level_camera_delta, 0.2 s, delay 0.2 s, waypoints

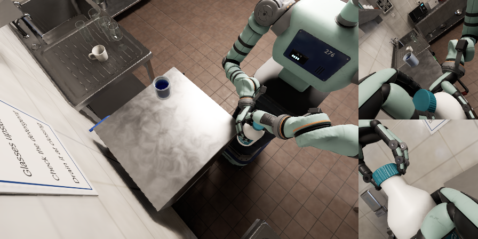R 248 675 218, 46 13 -88, -89 0 -46, 63, tips 14 -10 103, 13 68 106, 2 63 108. L 234 589 227, 10 99 11, 80 -2 -60, 31, tips 12 -12 105, 17 -56 106, 3 -54 105. Camera 1891, -4 92 39, 100 4 0

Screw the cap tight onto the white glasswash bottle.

R500499500500500501485t498532503i503467491m502477492 L500496500499500500485t503469492i500521492m500509496
